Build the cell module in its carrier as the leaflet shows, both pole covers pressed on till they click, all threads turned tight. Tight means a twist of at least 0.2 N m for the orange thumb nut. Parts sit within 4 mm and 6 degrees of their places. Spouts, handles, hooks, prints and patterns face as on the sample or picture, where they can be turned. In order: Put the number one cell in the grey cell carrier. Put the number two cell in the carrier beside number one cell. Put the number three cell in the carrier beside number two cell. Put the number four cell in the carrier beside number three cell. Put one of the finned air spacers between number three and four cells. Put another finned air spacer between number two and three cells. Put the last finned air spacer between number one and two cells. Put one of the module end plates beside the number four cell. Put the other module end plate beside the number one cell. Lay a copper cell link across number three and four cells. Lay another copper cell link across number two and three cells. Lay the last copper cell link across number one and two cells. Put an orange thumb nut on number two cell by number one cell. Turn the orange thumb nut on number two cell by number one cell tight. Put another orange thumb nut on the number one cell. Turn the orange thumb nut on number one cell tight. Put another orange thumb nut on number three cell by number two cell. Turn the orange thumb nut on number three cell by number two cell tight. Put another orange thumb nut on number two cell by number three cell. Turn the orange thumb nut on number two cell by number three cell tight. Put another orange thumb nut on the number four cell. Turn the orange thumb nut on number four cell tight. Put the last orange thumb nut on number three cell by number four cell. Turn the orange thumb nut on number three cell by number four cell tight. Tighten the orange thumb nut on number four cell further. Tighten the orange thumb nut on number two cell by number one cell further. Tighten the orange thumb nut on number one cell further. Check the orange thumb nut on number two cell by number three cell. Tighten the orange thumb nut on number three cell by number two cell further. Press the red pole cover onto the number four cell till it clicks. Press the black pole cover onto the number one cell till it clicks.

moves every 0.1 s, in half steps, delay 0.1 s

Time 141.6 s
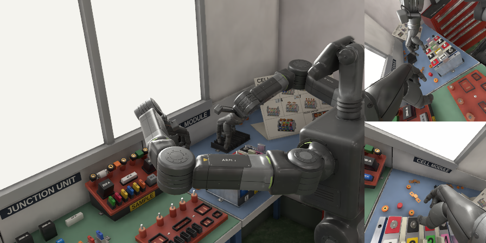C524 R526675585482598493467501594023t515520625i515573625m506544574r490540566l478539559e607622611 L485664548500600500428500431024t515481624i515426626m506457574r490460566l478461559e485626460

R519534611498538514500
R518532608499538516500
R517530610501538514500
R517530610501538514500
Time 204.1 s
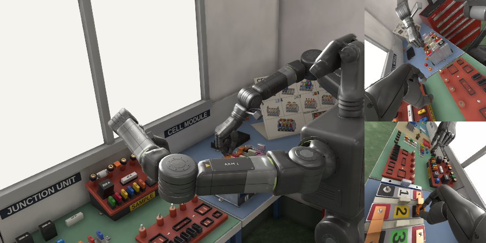C524 R529680574500600499403500477001t515535624i516557625m506544575r490541566l478539559e620612615 L467664530500600500428500431024t515481624i515426626m506457574r490460566l478461559e486627452

R504510501501582499500e468556503
R504512504501596499500i499507502e448538489
R503512503499612499500
R504512501500620497500
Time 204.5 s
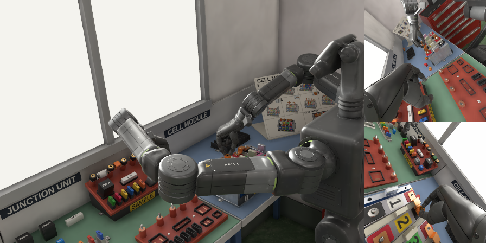C524 R529680574500600499406500533001t515535624i516557625m506544575r490541566l478539559e615617614 L467664530500600500428500431024t515481624i515426626m506457574r490460566l478461559e486627452

R504512501500622497500e405498438
R504512501500622497500i498508502e406494428
R506512503500622497500e411502425
R506510503500622497500e420526433
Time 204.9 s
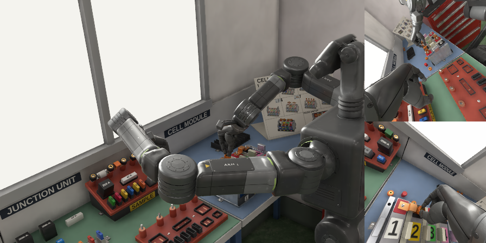C524 R529680574499600499460501592001t515535624i516557625m506544575r490541566l478539559e598616603 L467664530500600500428500431024t515481624i515426626m506457574r490460566l478461559e486627452

R507510501500622497500i498509502e433544443
R506512500500620497500e442540445 Le501502499
R506510500500610497500e453512444
R506502500499572499500e475494464
